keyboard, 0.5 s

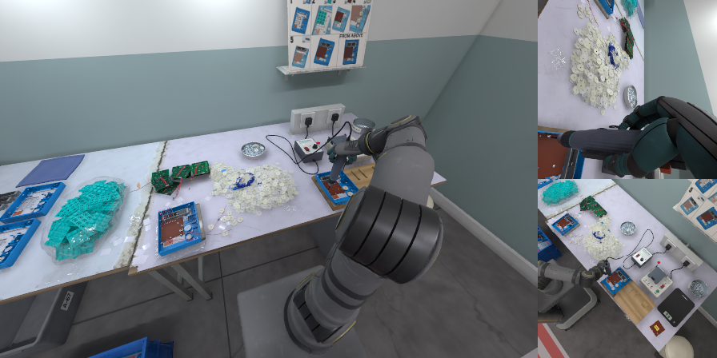R 240 386 473, 16 89 43, -92 -2 39, 32, tips 13 14 105, 20 58 105, 5 58 105. Base. Head -17 45. Camera 573, 0 71 71, 100 0 0

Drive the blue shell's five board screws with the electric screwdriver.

> x15
